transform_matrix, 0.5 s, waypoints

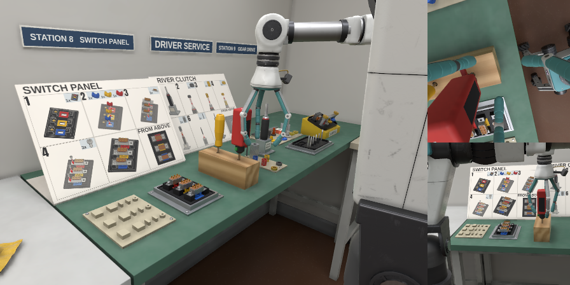R 351 -394 145, 0 1 -100, -60 80 1, 73, tips 0 -43 200, 37 21 200, -36 21 200. Camera 32 340 377, 52 -80 -30, -83 -55 4
matrix: -0.803 -0.596 0.001 0.351 -0.596 0.803 0.008 -0.394 -0.006 0.006 -1.000 0.145; gripper: 0.073; thumb: 0.000 -0.043 0.200; index: 0.037 0.021 0.200; middle: -0.036 0.021 0.200

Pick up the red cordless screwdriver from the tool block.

matrix: -0.803 -0.596 0.005 0.357 -0.596 0.803 0.006 -0.399 -0.007 0.002 -1.000 0.144; index: 0.038 0.022 0.200; middle: -0.037 0.022 0.200
